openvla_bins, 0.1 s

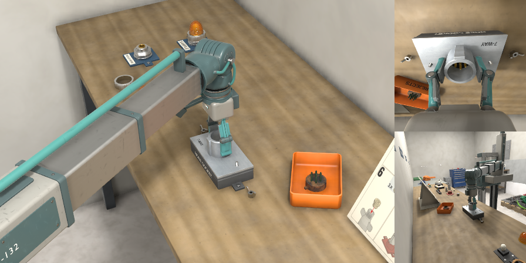R 53 26 1534, 7 81 58, -37 -51 77, 54. Base. Camera 971, -7 -82 -57

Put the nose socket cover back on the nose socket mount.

127 128 129 128 128 128 185 128 128 128
